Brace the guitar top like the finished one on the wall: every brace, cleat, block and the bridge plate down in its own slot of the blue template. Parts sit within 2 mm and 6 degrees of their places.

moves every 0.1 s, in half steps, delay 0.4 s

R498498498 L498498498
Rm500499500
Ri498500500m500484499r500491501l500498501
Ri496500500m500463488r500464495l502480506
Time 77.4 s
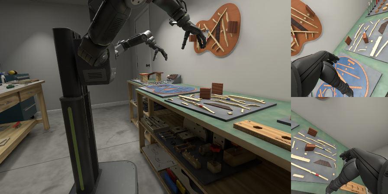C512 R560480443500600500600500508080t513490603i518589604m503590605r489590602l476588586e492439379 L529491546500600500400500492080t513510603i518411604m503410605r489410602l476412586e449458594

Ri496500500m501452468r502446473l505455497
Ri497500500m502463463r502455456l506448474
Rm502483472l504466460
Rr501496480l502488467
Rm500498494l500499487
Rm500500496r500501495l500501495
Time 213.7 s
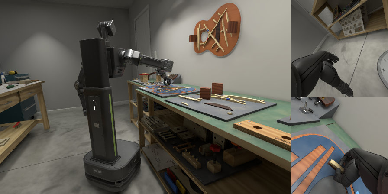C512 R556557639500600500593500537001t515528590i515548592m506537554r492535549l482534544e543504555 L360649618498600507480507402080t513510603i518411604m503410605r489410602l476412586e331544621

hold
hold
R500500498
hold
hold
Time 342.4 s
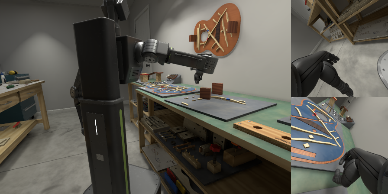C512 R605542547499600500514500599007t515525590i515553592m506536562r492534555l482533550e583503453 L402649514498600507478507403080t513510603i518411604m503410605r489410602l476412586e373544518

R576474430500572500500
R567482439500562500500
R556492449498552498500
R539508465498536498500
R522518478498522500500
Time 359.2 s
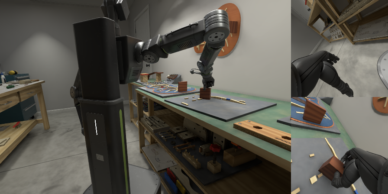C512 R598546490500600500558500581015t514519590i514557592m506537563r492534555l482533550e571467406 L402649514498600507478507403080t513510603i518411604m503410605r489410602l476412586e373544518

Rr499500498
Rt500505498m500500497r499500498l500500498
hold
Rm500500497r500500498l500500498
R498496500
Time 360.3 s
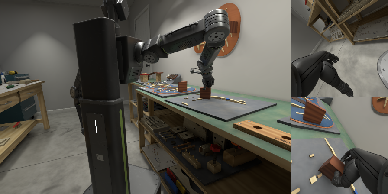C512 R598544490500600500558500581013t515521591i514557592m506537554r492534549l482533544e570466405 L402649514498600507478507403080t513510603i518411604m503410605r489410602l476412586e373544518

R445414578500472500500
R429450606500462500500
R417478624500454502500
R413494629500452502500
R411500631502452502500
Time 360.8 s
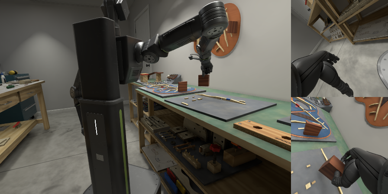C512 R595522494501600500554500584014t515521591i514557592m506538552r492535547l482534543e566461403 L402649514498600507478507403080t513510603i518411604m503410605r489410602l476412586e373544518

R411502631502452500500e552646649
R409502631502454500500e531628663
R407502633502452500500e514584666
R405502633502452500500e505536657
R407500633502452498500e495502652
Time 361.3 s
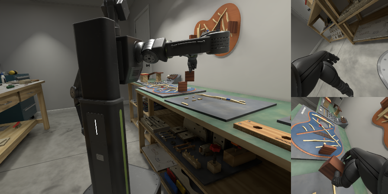C512 R578518520500600499523501597014t515521591i514557592m506538552r492535547l482534543e581480421 L402649514498600507478507403080t513510603i518411604m503410605r489410602l476412586e373544518

R407500631502452498500e486488645
R409500631502452498500e474482644
R409502631502452500500
R411504631502452500500
R413508629502454500500
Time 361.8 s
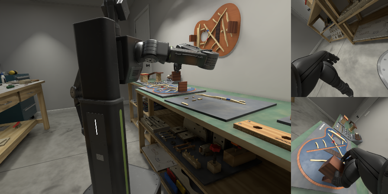C512 R559519549500600499488501599014t515521591i514557592m506538552r492535547l482534543e585497455 L402649514498600507478507403080t513510603i518411604m503410605r489410602l476412586e373544518

R415516623502456500500
R425532608502462500500
R439548587502468500500
R461560555502480500500
R482562527
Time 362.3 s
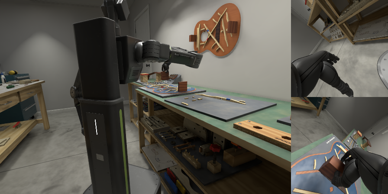C512 R540520577501600499454501589014t515521591i514557592m506538552r492535547l482534543e575495486 L402649514498600507478507403080t513510603i518411604m503410605r489410602l476412586e373544518

R497546508
hold
R502508498502500500500
hold
hold
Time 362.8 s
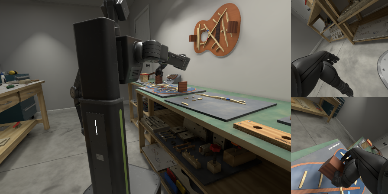C512 R530530592501600499439501579014t515521591i514557592m506538552r492535547l482534543e561498503 L402650514498600507478507403080t513510603i518411604m503410605r489410602l476412586e373544518

hold
hold
hold
R502498496
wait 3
B500501500
B504504498
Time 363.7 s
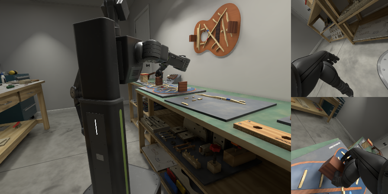C512 R530533592501600500439501579014t515521591i514557592m506538552r492535547l482534543e561500503 L402649514498600507478507403080t513510603i518411604m503410605r489410602l476412586e373544518

B510511494
B517520490
B523528486
B529534483
B534539480
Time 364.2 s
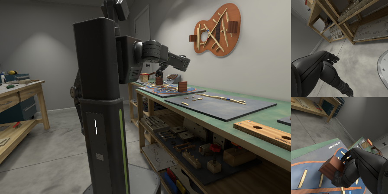C512 R531532592501600500439500579014t515521591i514557592m506538552r492535547l482534543e561500504 L401649516498600508477507403080t513510603i518411604m503410605r489410602l476412586e372544519

B538544478
B540547476
Rt498505498r500501499l500501499 B542549475
B544550475
B543550475
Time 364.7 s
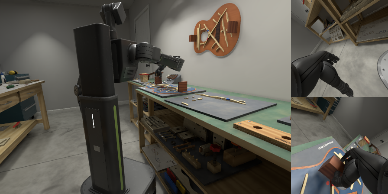C512 R530533609501600500444500583014t515521591i514557592m506538552r492535547l482534543e555500517 L396649541499600507471507404080t513510603i518411604m503410605r489410602l476412586e368544542

B541547476
B538544477
B535540480
B530535482
B524528486
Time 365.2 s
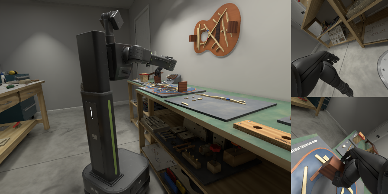C512 R530533635501600499453501588014t513521591i514557592m506538552r492536547l482535542e546500540 L390650579499600507462506408080t513510603i518411604m503410605r489410602l476412586e362544583

Rt501504498 B517521490
B511513494
hold
hold
hold
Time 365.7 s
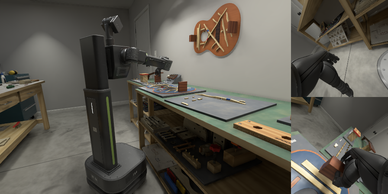C512 R532533653501600499459501591014t513521591i514557592m506538552r492536547l482535542e542500557 L389650607500600507456506410080t513510603i518411604m503410605r489410602l476412586e361544615

hold
hold
R502520500
R504538498500502500500
R504548496
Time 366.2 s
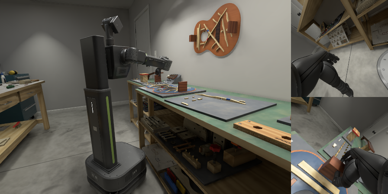C512 R532532653501600500459500591014t514521591i514557592m506538552r492536547l482535542e541500560 L389649609500600508455507411080t513510603i518411604m503410605r489410602l476412586e361544619

R502542498
R500526498
R498512498
hold
hold
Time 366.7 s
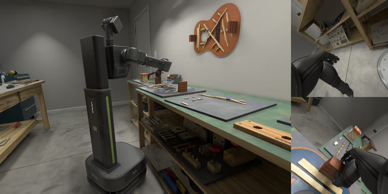C512 R533539654500600499460501592014t514521591i514557592m506538552r492536547l482535542e540503560 L389649609500600507455507411080t513510603i518411604m503410605r489410602l476412586e361544619

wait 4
R493496511502504502500
R490498523502508504500
R490506521502508504500
R495514512
R496514502
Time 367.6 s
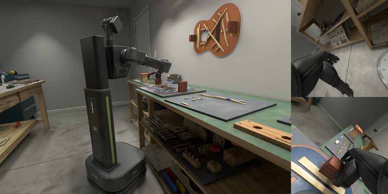C512 R533541654501600499460501592014t514521591i514557592m506538552r492536547l482535542e540504560 L389649609500600507455507411080t513510603i518411604m503410605r489410602l476412586e361544619

R498510498
R500506498
hold
R500502498
hold
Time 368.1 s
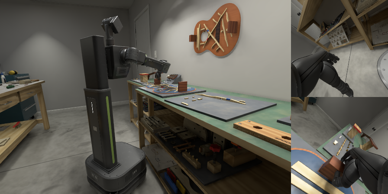C512 R531543658498600500464499593014t514521591i514557592m506538552r492536547l482535542e538505563 L389649609500600507455507411080t513510603i518411604m503410605r489410602l476412586e361544619

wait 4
R500490498
R500480496
R505480484502500500500
R508486473
R508494475
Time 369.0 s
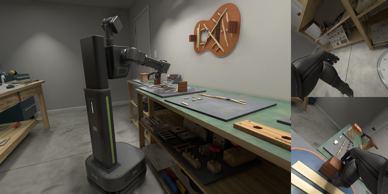C512 R531544657498600500464499593014t514521590i514557592m506538552r492536547l482535542e538506563 L389649609500600507455507411080t513510603i518411604m503410605r489410602l476412586e361544619

hold
R500498494t501505499
hold
hold
hold
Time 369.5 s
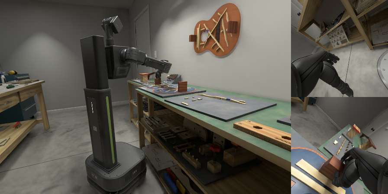C512 R532541654498600501464498593014t514521591i514557592m506538552r492536547l482535542e540505560 L389649609500600507455507411080t513510603i518411604m503410605r489410602l476412586e361544619

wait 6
R495498510498498500500
R490498521496496500500
R490500521496496500500
R493504511
R498508502
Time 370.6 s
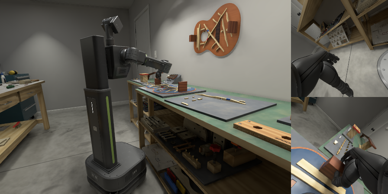C512 R532541654498600501464498593014t514520591i514557592m506538552r492536547l482535542e540505559 L389649609500600507455507411080t513510603i518411604m503410605r489410602l476412586e361544619

R500512498
R500512498
R500510498
hold
hold
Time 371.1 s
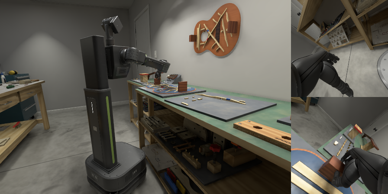C512 R531542657498600499462501592014t514520591i514557592m506538552r492536547l482535542e538505564 L389650609500600507455507411080t513510603i518411604m503410605r489410602l476412586e361544619

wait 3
Rt500503499i500496499
Rt500500501i500499500
Rt500499500i500501500
Rt500498500i500502500
Rt500497500i500502500
Rt500497500i500503500
Rt499495499i499505499m500499504r500500502l500499502
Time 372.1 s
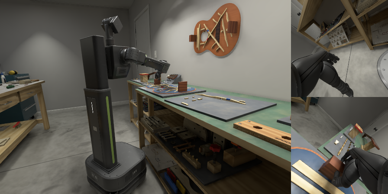C512 R531544657499600499462500592015t514520591i514557592m506538552r492536547l482535542e537505564 L389649609500600507455507411080t513510603i518411604m503410605r489410602l476412586e361544619

Rt499498499m500500505r500499503l500499504
Rm500500505r500498506l500499503
Rm500500505r500499505l501499505
Rm500500504
Rm500499504r500500502
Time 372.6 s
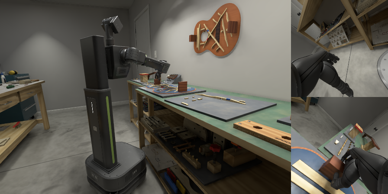C512 R531544657498600499462501592022t514515591i514562592m506537554r492535548l482534543e537506564 L389649609500600507455507411080t513510603i518411604m503410605r489410602l476412586e361544619

Rm499500502r500500502
Rm499500502l500500501
Rm499500502
Rr500500501l500500501
Rm500500502
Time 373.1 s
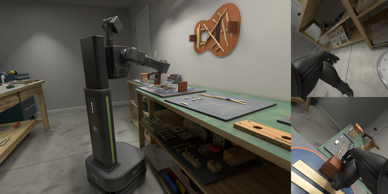C512 R531544657499600499462500592022t513515590i513564591m506537561r492534554l482533549e537506564 L389649609500600507455507411080t513510603i518411604m503410605r489410602l476412586e361544619

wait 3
Rm501500501
hold
hold
R500494498
R500488498
R500480498
R498474498m499500499
R498474498
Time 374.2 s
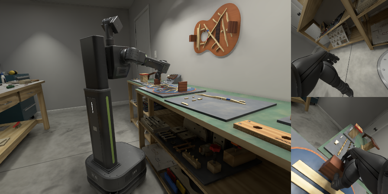C512 R531544657499600499462500592022t513515590i513564591m506536563r492534555l482533550e537505564 L389649609500600507455507411080t513510603i518411604m503410605r489410602l476412586e361544619

R498478498
R500486498
R500492498
hold
hold
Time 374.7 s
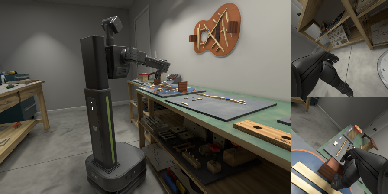C512 R531540657499600499462501592022t513515590i513564591m505536563r492534555l482533550e538504564 L389649609500600507455507411080t513510603i518411604m503410605r489410602l476412586e361544619

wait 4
R503490482t501504500i501495500
R511482463500498500500e525490468
R522482428
R533486394t500503500i500498500
R541492367500498500500
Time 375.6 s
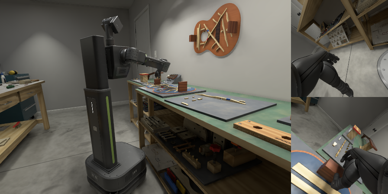C512 R531538657498600499462500592022t513515590i513564591m505536562r492534555l482533550e538503564 L389649609500600507455507411080t513510603i518411604m503410605r489410602l476412586e361544619

R549492352500496500500t500498500i500499500
R549494344t500501499i500496499m500500499r500500499l500500499
R549494342498496500500t500499500i500499500m501500500r499500500l501500500
R550494340498496500500t500503499i500498499m500500499r500500499l500500499
R549496342t500501501i500501501m500500501r500500501l500500501
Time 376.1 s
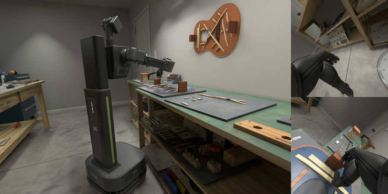C512 R536536642499600499461500592014t514520590i514558591m505536562r492534555l482533550e546503549 L389649609500600507455507411080t513510603i518411604m503410605r489410602l476412586e361544619

R549496342500496500500
R549496342
R549494342498496500500i500501500
R549494342498496500500
R549494342
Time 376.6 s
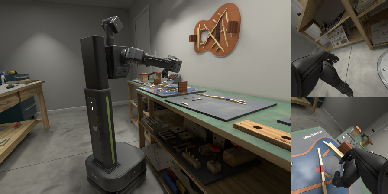C512 R547535609500600500459500591013t514521590i514556591m505536562r492534555l482533550e552502516 L389649609500600507455507411080t513510603i518411604m503410605r489410602l476412586e361544619

R549494342500496500500
R549492344500496500500
R549492344e443422419
R549494342498496500500
R549494342
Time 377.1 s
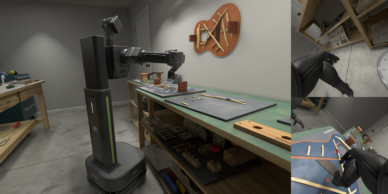C512 R557534576500600500457500590013t514521591i514558592m505536563r492534556l482533551e546491486 L389649609500600508455507411080t513510603i518411604m503410605r489410602l476412586e361544619

R549494342
R549494346500498500500
R544494357
R539494373500496500500
R533496394
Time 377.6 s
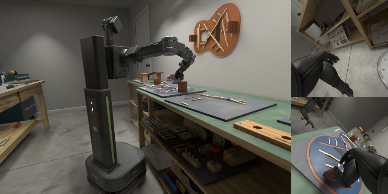C512 R568533543500600500454500589013t514521591i514558592m505536563r492534556l482533551e534474469 L389649609500600508455507411080t513510603i518411604m503410605r489410602l476412586e361544620

R525496416
R516498447
hold
hold
hold
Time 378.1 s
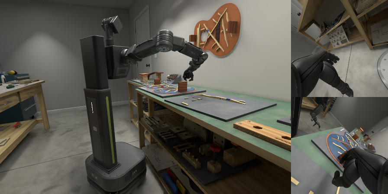C512 R577532514500600501453499588013t514521591i514558592m505536563r492534556l482533551e527469464 L389649609500600508455507411080t513510603i518411604m503410605r489410602l476412586e361544620

hold
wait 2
R498498502
hold
hold
R498498502
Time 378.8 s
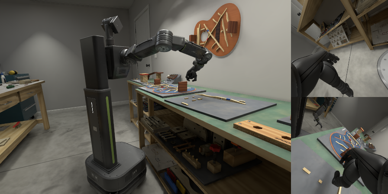C512 R579532508500600500452500588013t514521591i514558592m505536563r492534556l482533551e527469463 L389649609500600508455507411080t513510603i518411604m503410605r489410602l476412586e361544620

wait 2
B498496500
B491485499
B483472498
B478464497
B478463497
B482470498
B490483499
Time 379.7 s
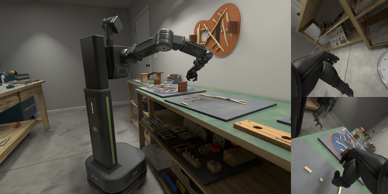C512 R580532505500600499453501588013t514521591i514558592m505536563r492534556l482533551e528469460 L390650605500600507455506411080t513510603i518411604m503410605r489410602l476412586e362544617

R493494511
hold
hold
hold
hold
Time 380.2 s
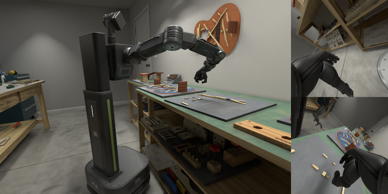C512 R587533484500600501453499588013t514521591i514558592m505536563r492534556l482533551e534469441 L397649588500600508455507411080t513510603i518411604m503410605r489410602l476412586e370544599

hold
hold
R498502502
R498520500
R498544498
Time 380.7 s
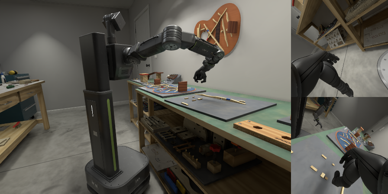C512 R587532486500600500453500588013t514521591i514558592m505536563r492534556l482533551e534469442 L397649589500600508455507411080t513510603i518411604m503410605r489410602l476412586e370544600

R500568498
R500584498
R500584498
R498576500
R498558500
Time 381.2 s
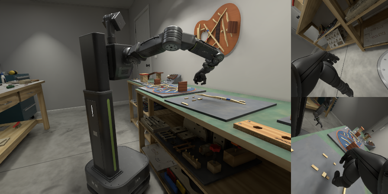C512 R586537486500600500453500588013t514521591i514558592m505536563r492534556l482533551e535470442 L397649589500600508455507411080t513510603i518411604m503410605r489410602l476412586e370544600

R498542498
R498524500
hold
hold
hold
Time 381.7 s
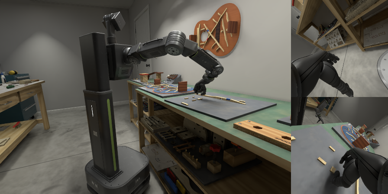C512 R587553485500600500453500588013t514521591i514558592m505536563r492534556l482533551e539475445 L397649589500600508455507411080t513510603i518411604m503410605r489410602l476412586e370544600

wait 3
R498502502
R500506502
R500512502
R500514502
R498520502
R498522502
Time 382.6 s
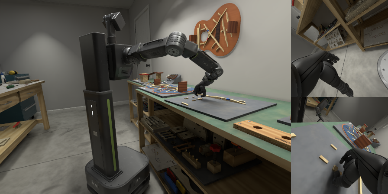C512 R587555485500600500453500588013t514521591i514558592m505536563r492534556l482533551e540476446 L397649589500600508455507411080t513510603i518411604m503410605r489410602l476412586e370544600

R498520500
R498514500
R498508500
hold
hold
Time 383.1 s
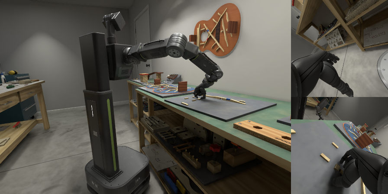C512 R587559486500600500453500588013t514521591i514558592m505536563r492534556l482533551e541478447 L397649589500600508455507411080t513510603i518411604m503410605r489410602l476412586e370544600

Rt501503500i500498501
Rt501505500i500496501
hold
Ri500495500
Ri501495500
Rt500501500i501495500
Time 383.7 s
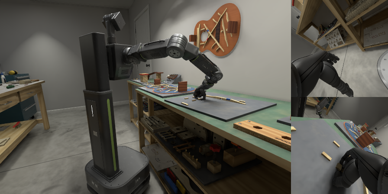C512 R587561486500600500453500589012t514522591i514558591m505536563r492534556l482533551e541479447 L397649589500600508455507411080t513510603i518411604m503410605r489410602l476412586e370544600

Rt500501500i501495500
Rt500502500i501495500
Rt500499500i500499500
Rt500500499i500498499m500500499r500500499l500500499
Rt500502498i500497498m500500497r500500497l500500498
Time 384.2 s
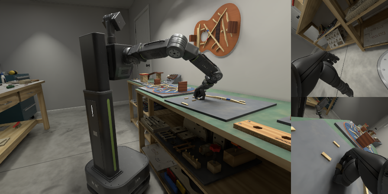C512 R587561486500600500453500588006t515526591i515553591m505536563r492534556l482533551e541479447 L397649589500600508455507411080t513510603i518411604m503410605r489410602l476412586e370544600

Rl501500498
Rt500503499i500496499m500500497l501500498
Rm500500497r500500498l501500498
Rr500500498
Rm500500497r500500498l500500498
Rt500503499r500500498l500500498
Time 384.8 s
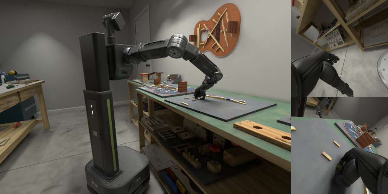C512 R587561486500600500453500588004t515527590i515552590m505536560r492534553l482533549e541479447 L397649589500600508455507411080t513510603i518411604m503410605r489410602l476412586e370544600

R498490500m500500498r500500498
R498470500m500501498l500501498
R498436500
R498400502
R492386525500506498500t501504499r500501499l500501499
R482396567500520498500
